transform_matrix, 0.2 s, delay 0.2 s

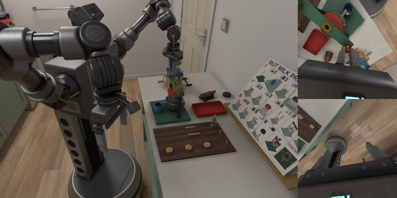R 423 -387 344, 0 0 -100, 0 -100 0, 110. L 413 290 246, 0 0 -100, -88 48 0, 14. Base. Camera 686 -755 768, -31 77 -56, 93 36 -2
right matrix: 1.000 -0.001 0.000 0.423 -0.001 -1.000 0.000 -0.387 0.000 0.000 -1.000 0.344; gripper: 0.110
left matrix: -0.478 -0.878 -0.004 0.413 -0.878 0.478 -0.001 0.290 0.003 0.003 -1.000 0.246; gripper: 0.014
base: 0.000 0.000 0.000

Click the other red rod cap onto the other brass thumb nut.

left matrix: -0.478 -0.878 -0.005 0.413 -0.878 0.478 -0.002 0.290 0.004 0.003 -1.000 0.236; gripper: 0.000
